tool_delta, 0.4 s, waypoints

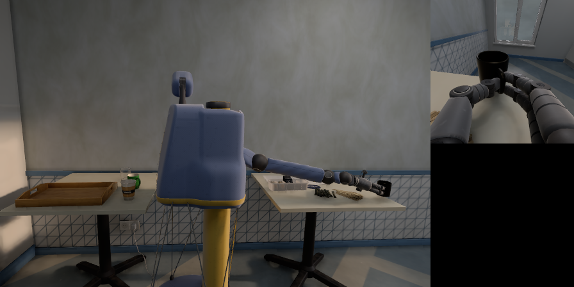R 1033 483 1446, 94 30 17, 18 1 -98, 0, tips 0 -12 175, 15 8 177, -15 12 177. Camera 566, 0 15 99, 100 -2 0

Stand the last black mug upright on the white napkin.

R520390424490501503500t500524487i500480490m500477490
